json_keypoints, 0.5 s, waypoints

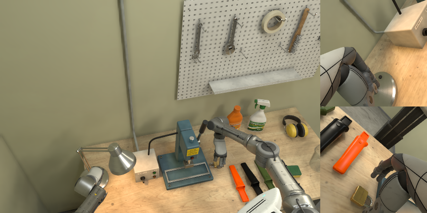R 673 -175 62, 2 12 -99, -99 14 0, 71, tips 12 8 134, 26 94 135, 7 95 135, -11 44 71. L 647 511 140, 16 6 -99, -89 45 -11, 0, tips 22 -48 87, 19 -50 134, 7 -47 80, -11 -43 71. Camera -194 399 1560, 66 -17 -73, -24 -97 1
{"right": {"points": [670.7, -189.8, 180.9, 717.9, -181.6, 61.9, 627.9, -168.7, 61.8], "thumb": [11.5, 7.5, 134.0], "index": [25.6, 94.4, 135.2], "middle": [6.5, 94.8, 135.3], "ring": [-10.6, 43.6, 71.2]}, "left": {"points": [628.2, 503.1, 258.0, 638.6, 515.2, 138.7, 656.3, 506.3, 141.0], "thumb": [22.5, -47.5, 86.6], "index": [18.8, -50.5, 134.1], "middle": [6.6, -47.0, 79.9], "ring": [-10.5, -43.3, 71.2]}}

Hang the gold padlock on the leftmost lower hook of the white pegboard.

{"right": {"points": [671.4, -189.3, 164.6, 714.2, -180.3, 45.5, 632.8, -168.6, 45.5], "thumb": [12.5, 13.5, 134.0], "index": [25.6, 87.4, 135.2], "middle": [6.5, 88.8, 135.3], "ring": [-11.4, 43.0, 71.4]}, "left": {"points": [628.0, 502.7, 258.1, 638.3, 515.0, 138.8, 656.1, 506.0, 141.1], "thumb": [22.6, -47.6, 86.5], "index": [18.4, -51.6, 134.8], "ring": [-10.6, -43.3, 71.1]}}
